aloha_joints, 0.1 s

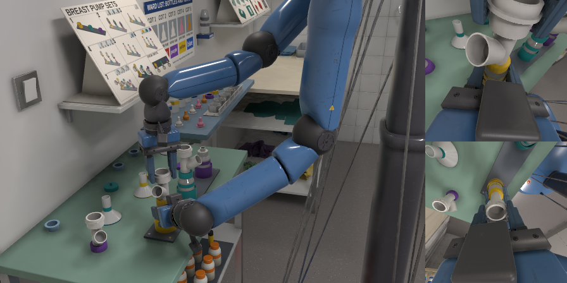R joints -50 46 40 0 -87 98, 467 241 988, -1 -1 -100, -75 -66 1, 46. L joints 35 -3 70 72 -73 -108, 466 241 886, 64 -66 -39, -72 -70 0, 48. Torso joints 831. Base. Camera 44 1126 1485, 28 -88 -39, -95 -30 -2
[0.616, -0.049, 1.220, 1.249, -1.283, -1.889, 0.52, -0.866, 0.801, 0.702, 0.002, -1.514, 1.716, 0.49, 0.831, 0.000, 0.000, 0.000]

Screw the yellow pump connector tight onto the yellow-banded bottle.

[0.616, -0.049, 1.218, 1.250, -1.282, -1.895, 0.39, -0.866, 0.800, 0.710, 0.001, -1.517, 1.984, 0.39, 0.831, 0.000, 0.000, 0.000]
